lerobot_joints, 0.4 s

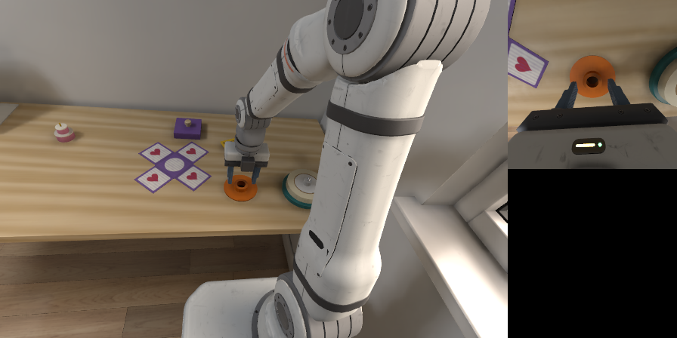R joints -12 11 131 0 38 12, 426 78 41, 0 0 -100, 0 -100 0, 58. Torso joints 397. Camera -52 179 579, 68 -18 -71, -12 -98 14
{"j1.pos": -11.9, "j2.pos": 11.3, "j3.pos": 130.6, "j4.pos": 0.2, "j5.pos": 37.8, "j6.pos": 12.0, "grip.pos": 52, "t1.pos": 397.0}

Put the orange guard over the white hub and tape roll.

{"j1.pos": -11.9, "j2.pos": 13.9, "j3.pos": 131.6, "j4.pos": 0.2, "j5.pos": 34.2, "j6.pos": 11.9, "grip.pos": 52, "t1.pos": 397.0}
